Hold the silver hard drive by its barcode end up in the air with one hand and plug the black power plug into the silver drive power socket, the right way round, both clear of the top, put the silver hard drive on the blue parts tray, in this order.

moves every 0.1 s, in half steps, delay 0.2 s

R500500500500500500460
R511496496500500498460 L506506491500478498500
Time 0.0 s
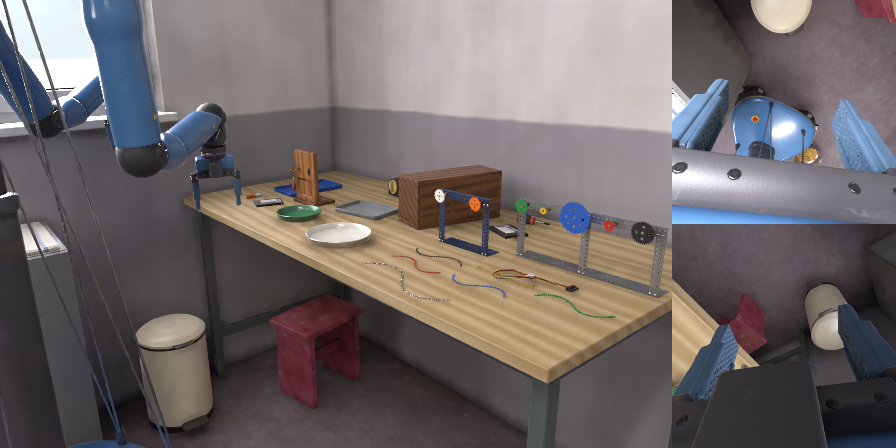C516 R419590609498600505404500473094e400540529 L339559684503600507600497493094e314528608

R527490489503498496460 L515516477502442492500
R545486481505494495500 L519522465504418491500
R561482472506494491460 L520520461502408488500
R572480468506494489463 L518516461503406486500
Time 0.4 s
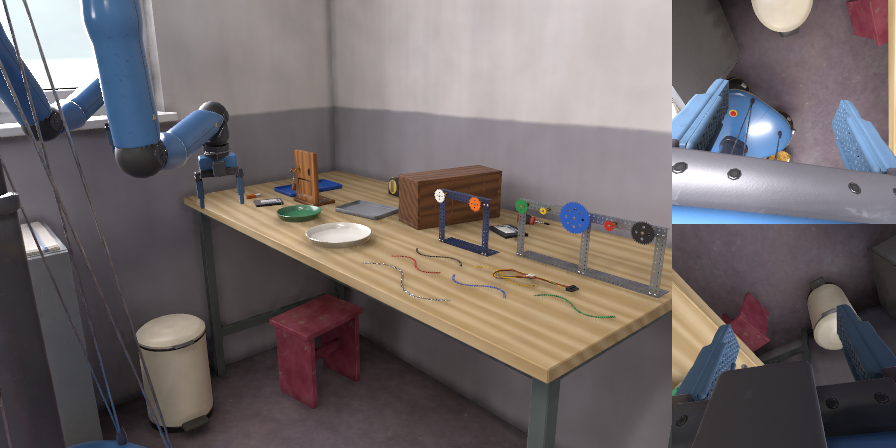C516 R423588607500600507404502471084e400540528 L341562681504599509597494522094e313530605

R576478469506492489500 L513514464501404484500
R574478468504492489500 L511512466501404484500
R576478469505494487500 L507510467500404482500
R576478469503494484500 L505508466500406480500
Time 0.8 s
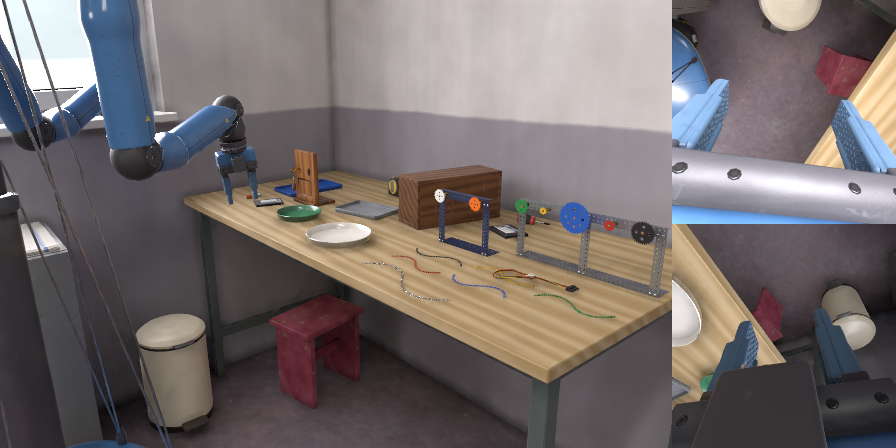C516 R439584600507599512406510466054e399541524 L344566672506599515557484581094e312534595

R576478469503492486500 L502504468500406480500
R576478469501492486500 L499502467498406479500
R576478467499494484500 L496500469499406477500
R576476469499494484500 L492498470499406475500
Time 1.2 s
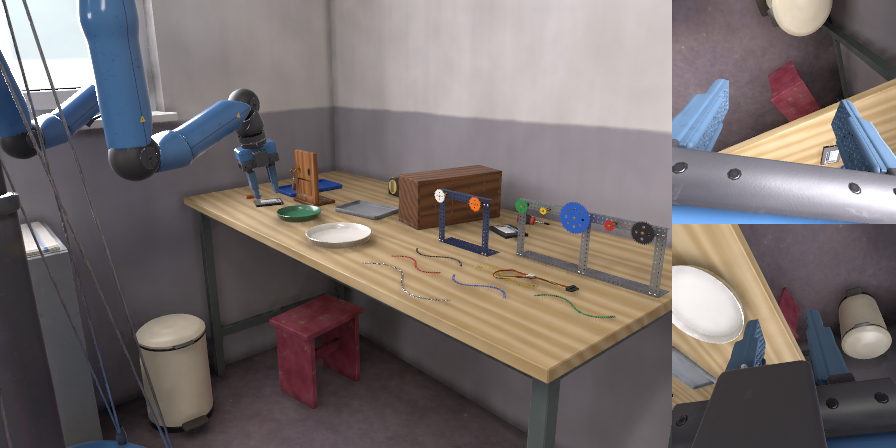C516 R456579593516598515410521462040e399541522 L345567665508597521485481597094e309538586

R576476469499494485500 L490496469497406475500
R576476467497494485500 L488496471497408473500
R576478467495494485500 L484496470497408473500
R576478467495496485500 L482494470496408471500
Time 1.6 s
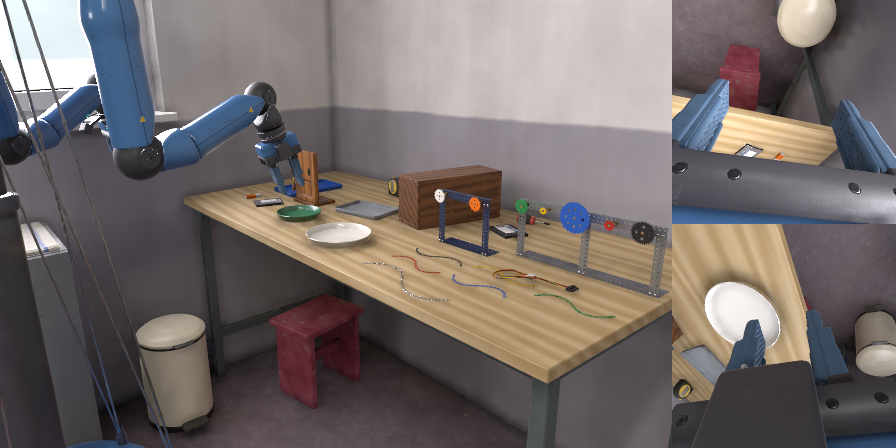C516 R473574585526595516415530457040e401541524 L343566658510596526422491562094e306540577

R576476467493496484500 L479492471496408469500
R576476467491494484500 L475494472496408469500
R576476467491494484500 L473494472495410466500
R575476464491496484500 L473494472495410466500
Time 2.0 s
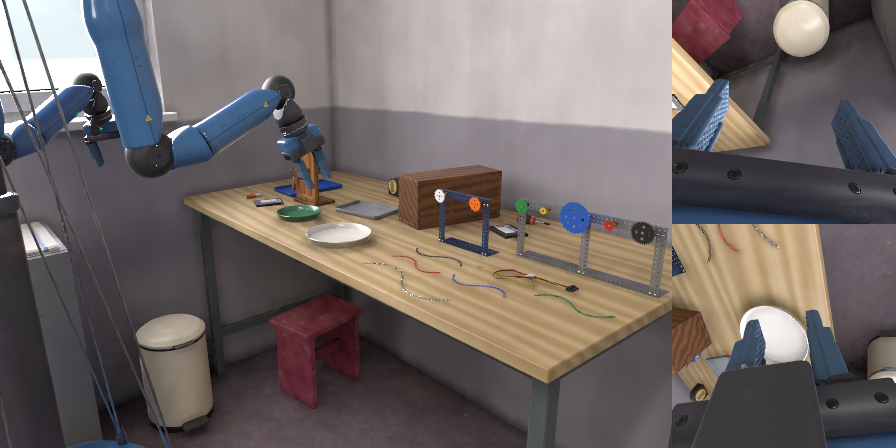C516 R490569578536592513421538452040e406540527 L339565652511594531401513495094e301541568

R575476464491496486500 L471496472495410466500
R575476464489496485500 L467496471495410464500
R572478466486498487500 L465498472495412462500
R563480472488498489500 L462500474495414462500
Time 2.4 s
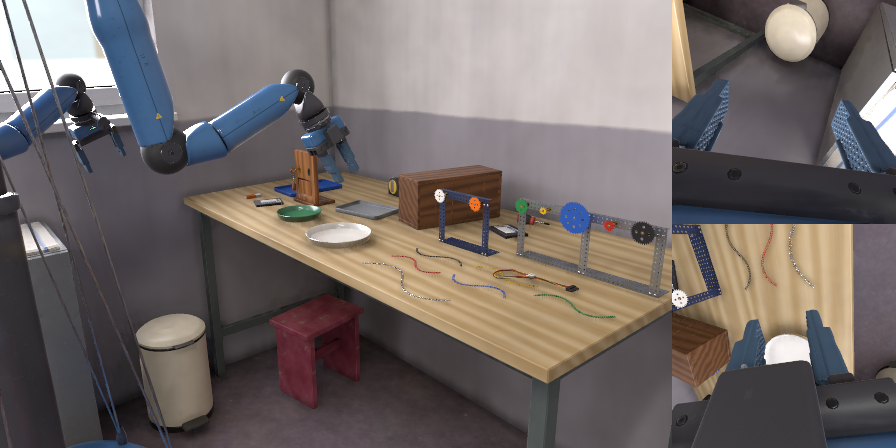C516 R507564570546589508427542446040e413539529 L332564645513592536434535434094e297540557

R550484477492498490500 L462500474495418464500
R529490486495498493500 L473500480497442473500
L487500491498476487500
R500498500 L496502499
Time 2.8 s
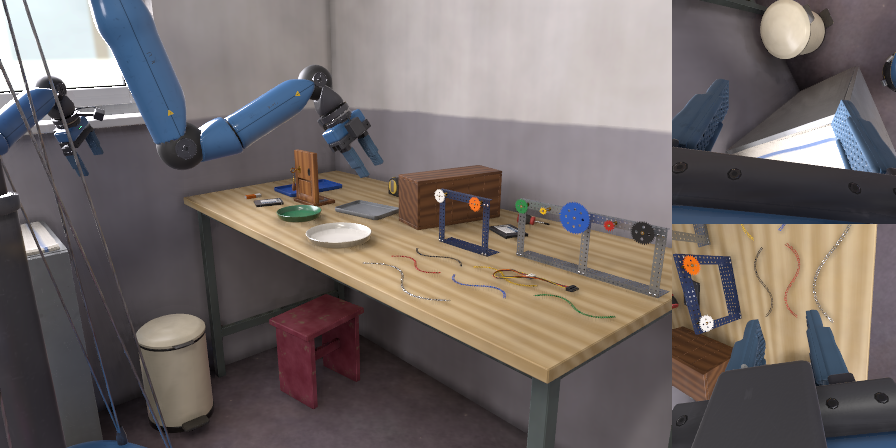C516 R519560564553585502432544441040e420537532 L324564640514590541496542409094e293538545

L500502502500500502500
hold
hold
L500498500 B501500499
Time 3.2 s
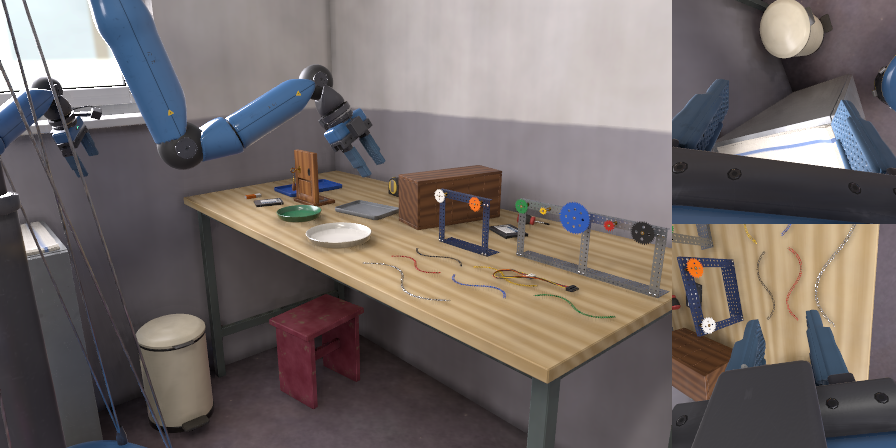C516 R520560564553585502432544441040e420537531 L323564639514590542503542409094e293538543

B503499497
B507499495
B511498493
B514497490
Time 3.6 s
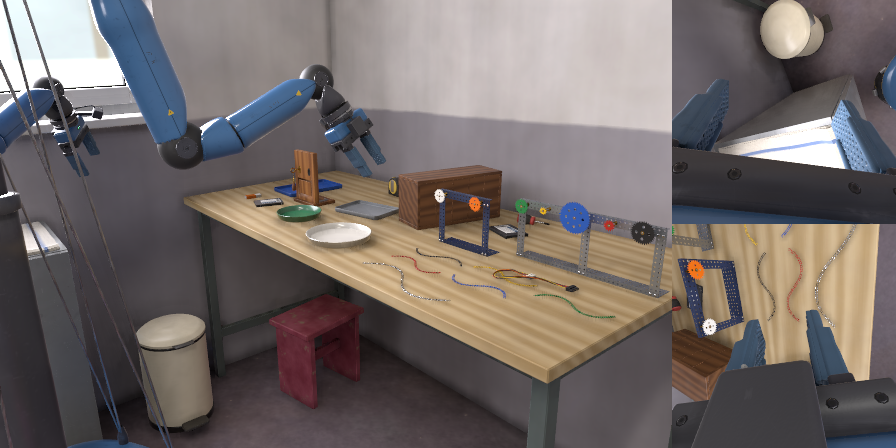C516 R520560563553585501432544441040e421537532 L324564640514590542502542409094e293538544

B517496487
B521496485
B524495482
B526495480
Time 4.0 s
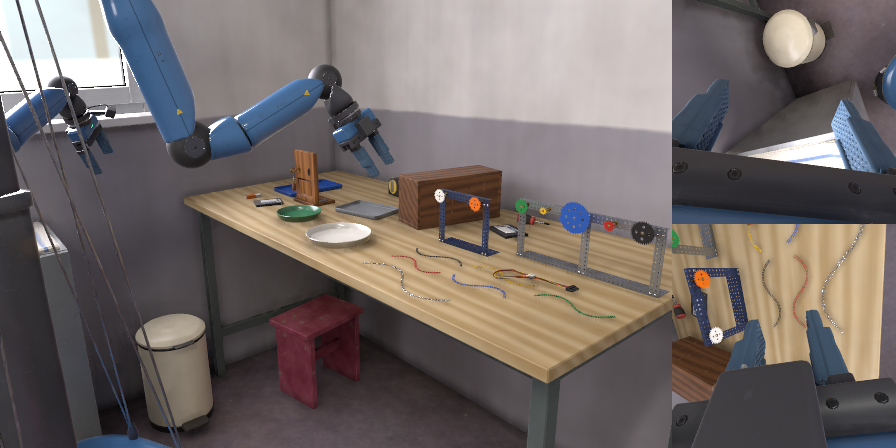C516 R526560563553585500430544444040e424537534 L333564646515590541499542409094e297538550

B528494479
B531494477
L502500500 B534493475
B536493473
